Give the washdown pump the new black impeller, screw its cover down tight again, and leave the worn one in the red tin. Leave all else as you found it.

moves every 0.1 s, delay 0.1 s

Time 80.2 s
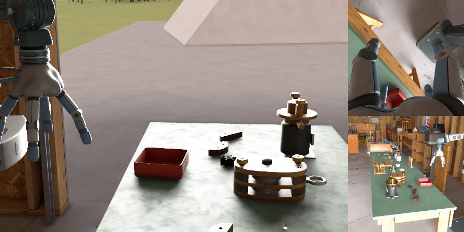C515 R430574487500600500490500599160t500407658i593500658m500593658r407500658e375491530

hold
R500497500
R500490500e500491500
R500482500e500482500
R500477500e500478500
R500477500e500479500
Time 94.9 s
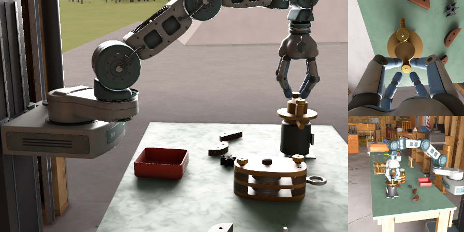C515 R586569576500600500462500593035t500473658i527500658m500527657r473500657e516505558

R500500499500559500500
R500500501500558500500
R500499500500558500500
R500500500500559501500
R500500500500559501500e501500501
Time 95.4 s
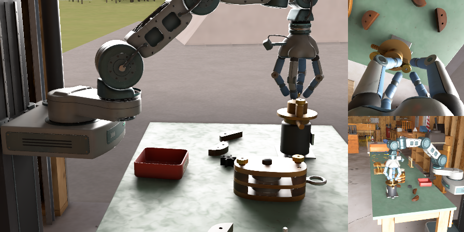C515 R586569576500600500564500577035t500473658i527500658m500527657r473500657e516503560

R500500500500559500500
R499499499500559500500
R500499500500559500500
R500501500500559500500
R500500500500559500500e499498500
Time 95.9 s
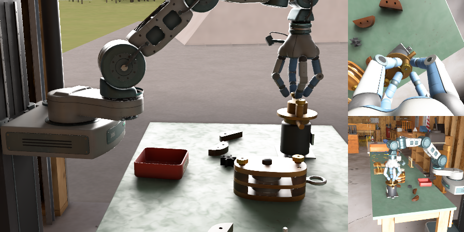C515 R586569576500600500598500478035t500473658i527500658m500527657r473500657e516501561

R500499500500559500500
R500500500500559500500
R500500501500559500500
R500500500500560500500
R500500499500560499500e499498500
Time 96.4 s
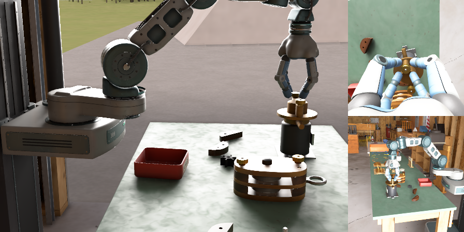C515 R586569576500600500525500403035t500473658i527500658m500527657r473500657e516499562

R500500500500559500500
R500499499500559500500
R500500501500559500500
R499500501500559500500
R500500499500556500500
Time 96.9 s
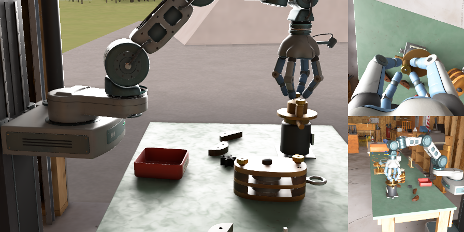C515 R586569576500600500426500433035t500473658i527500658m500527657r473500657e515497563

R500500500500539500500
R500500501500521500500
R500499500500513500500
R501500499500511500500e500495511
R501500500499511500500e499492523
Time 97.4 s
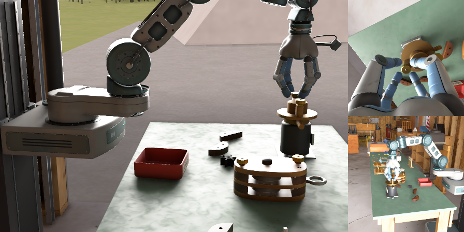C515 R586569576500600501404500473035t500473658i527500658m500527657r473500657e515496566

R500500502499511500500e498493529
R499499502500511500500e498498530
R499500500500511500500e499505530
R500500499499511500500e500512530
R500500499499511500500e500522530
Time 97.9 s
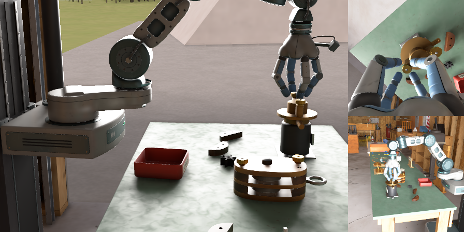C515 R586569577500600501400500494035t500473658i527500658m500527657r473500657e515496581

R499500498499509500500e499521522
R498501498
hold
hold
hold
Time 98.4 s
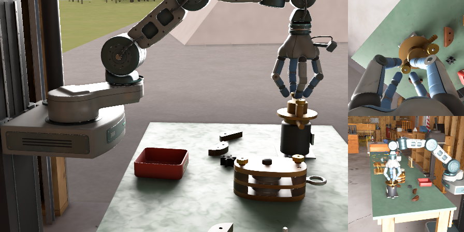C515 R586569576500600500400500501035t500473658i527500658m500527657r473500657e514502586

hold
hold
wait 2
R500500501t500506500i493500500m500493500r506500500
Ri490500500m500490500r510500500
Rt500506500i495500500m500495500
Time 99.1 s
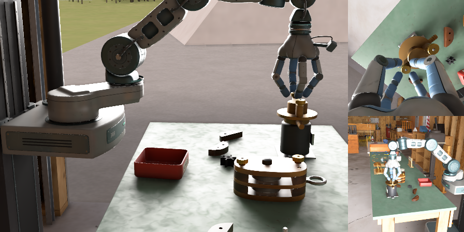C515 R586569576500600500400500501026t500477658i523500658m500522657r477500657e514502587

Rt500506500i494500500m500498500r505500500
Rt500504498i493500497m500494497r505500497
R501500499t500512493i479500489m500479489r518500489
R500500499500495500500t500519488i468500479m500468480r530500480
R500500499500474500500t500514493i476500486m500476487r523500487e500501500
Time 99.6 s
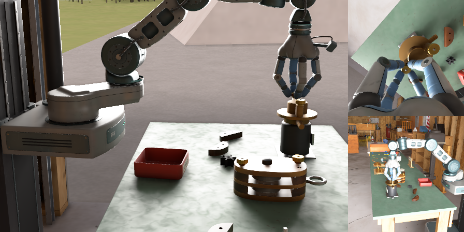C515 R586569576500600500400500499018t500482656i519500657m500520657r481500656e515502587

R500499499500454500500t500519489i468500479m500468479r531500480
R501499499500445500500t500522486i464500474m500463474r535500475
R501499499501443500500t500525483i460500469m500459469r539500470
R500499499501442500500t500526483i458500467m500458467r541500468
R500499499500442499500t500527482i457500465m500456465r542500466e499498500
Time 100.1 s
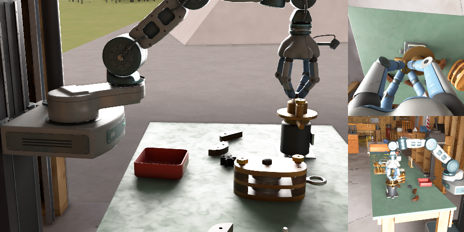C515 R586569576499600500444500417017t500483655i518500657m500519657r482500656e515500585

R500499499500443499500t500528481i456500463m500456463r543500464
R501499499500443500500
R501499499501442500500
R501499499501443500500
R501499499500443500500m500456463
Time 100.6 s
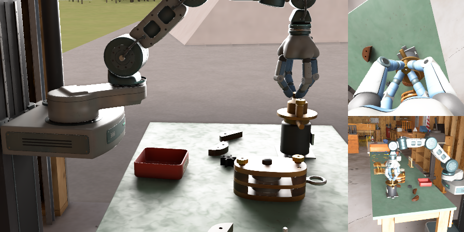C515 R586569576500600500545500411017t500483655i518500657m500519656r482500656e514498584

R501499499500443500500r544500464
R501499499500442500500
R501499499501442500500e500499497
R502499499501443500500
R502499500500443500500
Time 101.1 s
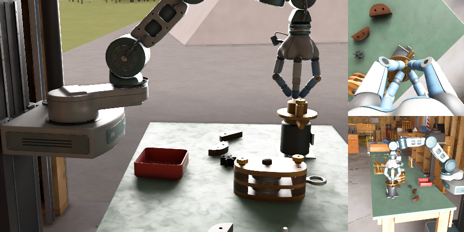C515 R586569576500600500600500495017t500482656i518500657m500518656r482500656e514497582

R502499500500442500500
R501499500500442500500
R501499500500443499500
R501499501500443499500
R501499501500442500500
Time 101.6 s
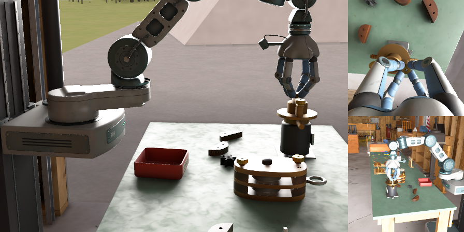C515 R586569576500600500553500585017t500483655i518500657m500519656r482500656e514495580

R501499501500442500500
R501499501500442500500
R501499501500442500500e500500498
R501499501500443500500
R501499501500443499500
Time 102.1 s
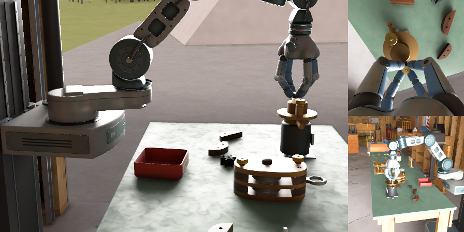C515 R586569576499600500452499588017t500483655i518500657m500519656r482500656e515494577

R501499501500442499500
R500499501500448499500t500527482i455500462m499455463
R500499501500468500500
hold
Rt500525484i458500466m499458466r540501468
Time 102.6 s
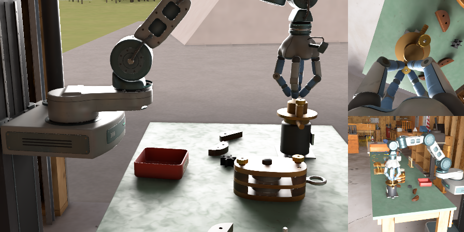C515 R586569576499600500406499535017t500483655i518500657m500519656r482500656e515494575

R500499500t500520488i464501474m499464474r534501476
Rt500516491i472500482m499472482r527500483
R500499500500501499500t500505498i491500496m500491496r508500496
R500499500500503499500t500499500i501500500m500501500r499500500
R500499500500508500500t500497500i503500500m500503500r497500500
R501500500500516500500t500496500i504500500m500504500r496500500
R500500500500533500500i503500499
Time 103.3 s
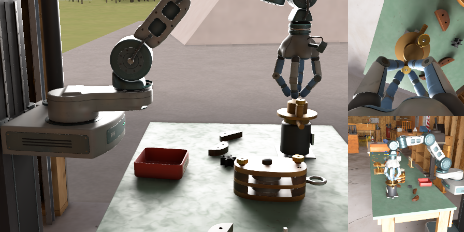C515 R586569576500600500410500543023t500479656i521500657m500522657r479500657e514494575

R500500500500549500500t500498500
R500500500500556500500
R500500499500558500500t500498500i503500500m500502500r498500500
R499500499500558500500t500497501i503500501r497500501e500503509
R499500500500558501500t500497501m500502500
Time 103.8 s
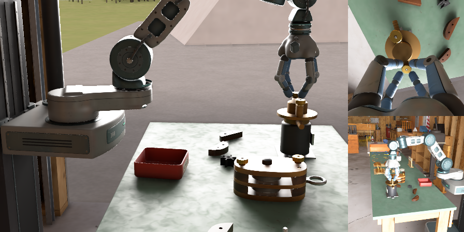C515 R586569576501600500480500598029t500476656i525500657m500525657r476500657e514494578

R500500501500558501500
R501500499500558500500m500501500
R500500499500558500500r499500500
R500500501500557500500
R500500500500557500500t500499500
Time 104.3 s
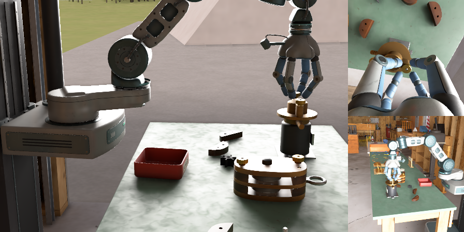C515 R586569576500600500577500564033t500474657i526500657m500526657r474500657e514496581

R500500499500558500500
R500500500500558500500
R500500500500557500500
R500500500500557500500e500505506
R500500499500558500500
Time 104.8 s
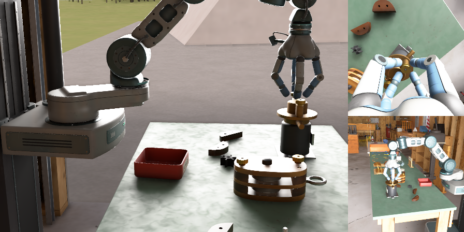C515 R586569576500600500594500465034t500473657i526500657m500526657r473500657e514498583

R500500501500558500500
R500499500500558500500
R499500499500558500500
R500500500500557500500
R500500500500557500500
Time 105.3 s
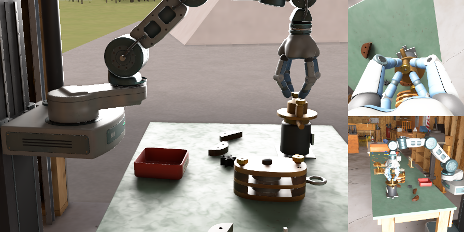C515 R586569576500600500514500401034t500473657i526500657m500526657r473500657e515499584

R500500500500558500500
R500500500500558500500e498505504
R500500500500558500500
R500500500500557500500
R500499500500554500500
